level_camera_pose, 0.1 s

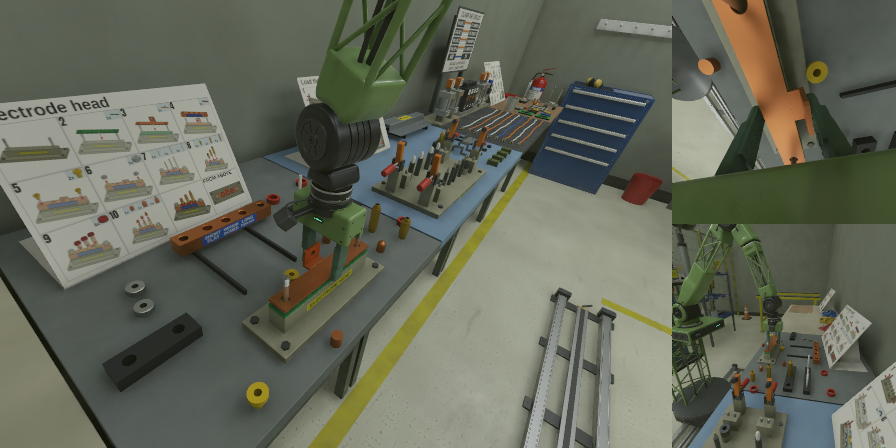R 19 382 435, 0 100 0, -79 0 61, 54. Base. Camera 446, 7 55 83, 99 -12 0
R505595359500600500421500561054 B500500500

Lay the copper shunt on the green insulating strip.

R505596359500600500421500561044
